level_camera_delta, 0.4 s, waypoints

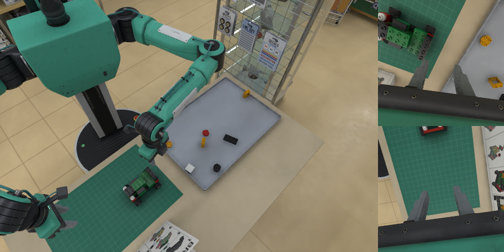R -353 750 164, 20 97 17, 68 -1 -74, 46. L -112 819 396, 0 100 -1, 53 1 85, 46. Base. Camera 963, 1 84 55, 100 -1 0

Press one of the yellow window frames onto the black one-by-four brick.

R500499500500500500500 L626516587501465501500 B500500500
